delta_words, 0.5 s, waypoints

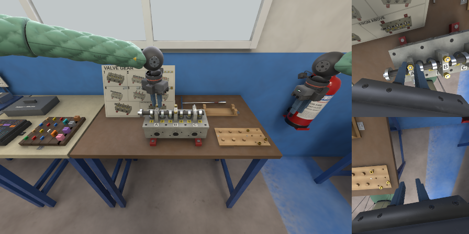R 559 379 506, 0 100 0, 99 0 14, 28. L -91 368 544, 0 100 0, 89 0 -45, 21. Base. Head 0 39. Camera 531, 0 64 77, 100 0 0

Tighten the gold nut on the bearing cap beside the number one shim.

R left 1 tipaway 0 L right 0 ccw 63 B500500500
